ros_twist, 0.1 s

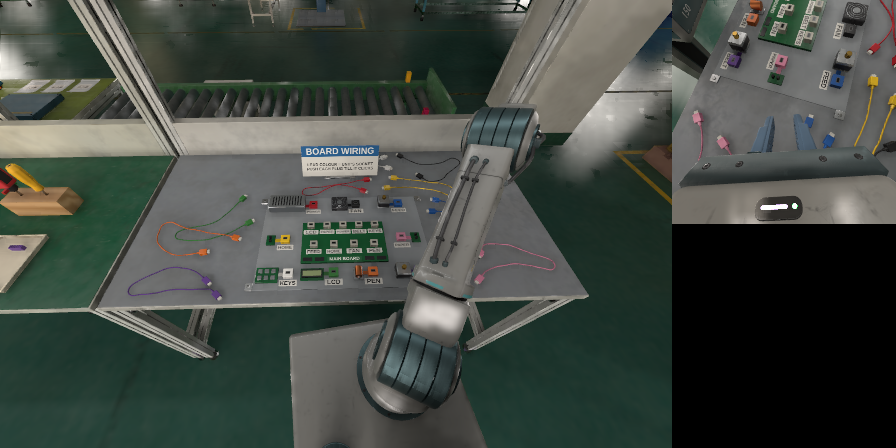R 485 -323 122, -14 55 -82, 97 25 0, 27. Base. Camera -3 138 709, 60 -10 -79, -16 -99 0

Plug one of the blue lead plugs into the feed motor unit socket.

twist: {linear: {x: 0.080, y: -0.044, z: -0.095}, angular: {x: 0.40, y: 0.10, z: -0.48}}
gripper: {position: 0.027}
cmd_vel: {linear: {x: 0.000, y: 0.000}, angular: {z: 0.00}}
